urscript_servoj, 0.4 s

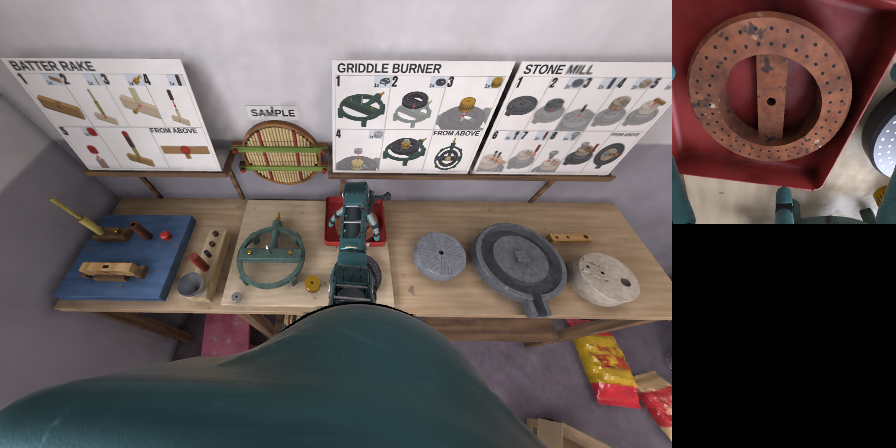R joints -10 31 66 -11 -58 -163, 613 75 875, 0 0 -100, -100 8 0, 148, tips 0 -98 144, 83 48 145, -84 48 145. Torso joints 752. Base. Camera 99 18 1634, 53 14 -84, 26 -97 0
servoj([-0.1704, 0.5366, 1.1513, -0.1837, -1.0099, -2.8504])
rq_move(0)
set_thumb([0.000, -0.098, 0.144])
set_index([0.083, 0.048, 0.145])
set_middle([-0.084, 0.048, 0.145])
set_torso([0.752])
set_base([0.000, 0.000, 0.0000])

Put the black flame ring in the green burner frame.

servoj([-0.1767, 0.2739, 1.6913, -0.2256, -1.3038, -2.8111])
set_thumb([0.000, -0.097, 0.144])
set_index([0.084, 0.048, 0.144])
set_middle([-0.083, 0.049, 0.145])
set_base([0.000, 0.000, 0.0002])
